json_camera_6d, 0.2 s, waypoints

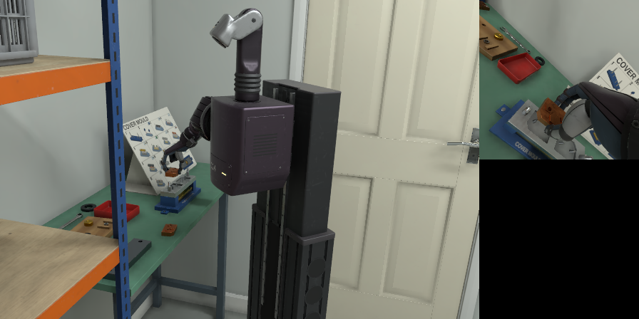R -240 40 1639, -4 96 29, -97 -11 23, 33, tips 13 16 104, 20 61 105, 6 61 105, -9 36 47, -18 35 42. Base. Camera 663, 4 -95 -30
{"arm": {"position": [-0.240, 0.040, 1.639], "rotation": [-0.256, 0.274, -0.927, -0.966, -0.113, 0.233], "gripper": 0.033, "thumb": [0.013, 0.016, 0.104], "index": [0.020, 0.061, 0.105], "middle": [0.006, 0.061, 0.105], "ring": [-0.009, 0.036, 0.047], "little": [-0.018, 0.035, 0.042]}, "base": [0.000, 0.000, 0.000]}

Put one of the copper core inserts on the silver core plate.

{"arm": {"position": [-0.237, 0.062, 1.650], "rotation": [-0.269, 0.276, -0.923, -0.962, -0.116, 0.246], "gripper": 0.018, "thumb": [0.014, 0.035, 0.100], "index": [0.019, 0.051, 0.103], "middle": [0.005, 0.052, 0.102], "ring": [-0.009, 0.036, 0.046], "little": [-0.018, 0.035, 0.042]}, "base": [0.000, 0.000, 0.000]}
